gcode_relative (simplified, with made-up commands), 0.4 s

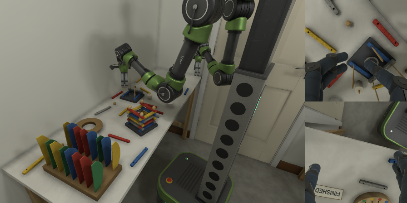R 345 -450 902, 0 0 -100, -54 84 0, 126, tips 0 -75 145, 12 75 147, -12 74 147. L 556 171 918, 0 0 -100, 76 -66 0, 29, tips 0 24 145, 12 -23 147, -12 -23 147. Base. Camera -204 877 1381, 52 -70 -50, -78 -62 5

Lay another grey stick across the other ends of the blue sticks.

T1 G91 G1 X0.0 Y0.0 Z0.0 A0.0 B0.0 C0.0 S125.8
T2 G91 G1 X8.1 Y99.7 Z-33.0 A0.0 B0.2 C25.8 S29.2
